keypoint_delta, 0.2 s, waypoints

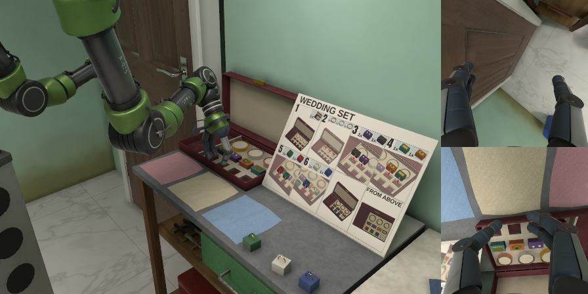R -31 626 1097, 0 100 1, -60 -1 80, 41, tips 0 -30 145, 12 29 147, -12 29 147. L -364 609 1396, 24 88 41, -44 48 -76, 126, tips 0 75 145, 12 -74 147, -12 -74 147. Camera 1514, -2 47 88, 100 4 0

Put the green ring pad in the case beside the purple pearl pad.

R514500448501499497502500498t500500500i500500499m500500499 L500500500500500500500500500
